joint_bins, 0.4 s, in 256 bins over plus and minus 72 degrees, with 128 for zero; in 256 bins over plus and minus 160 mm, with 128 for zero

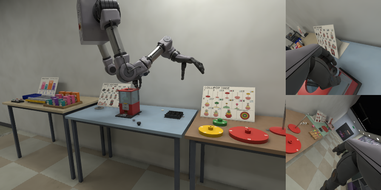R joints 5 12 122 146 92 -150, 480 -354 434, 5 -39 -92, 70 -64 31, 96, tips 15 -12 123, 26 105 124, 5 106 125, -16 106 122, -40 102 103. L joints 13 7 75 -29 -95 101, 445 434 269, 1 0 -100, 24 -97 1, 32, tips 15 -23 124, 23 -70 125, 5 -70 125, -11 -40 66, -27 -38 60. Torso joints 775. Base. Camera -170 -1156 524, 38 91 -20, 92 -39 -4

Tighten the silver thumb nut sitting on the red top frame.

128 128 128 128 128 128 255 128 128 128 128 128 128 128 128 128 128 128 128 128 128 128 149 131 100 150 104 185 85 128 128 128 128 128 128 128 128 128 128 128 128 128 128 128 128 128 128 128
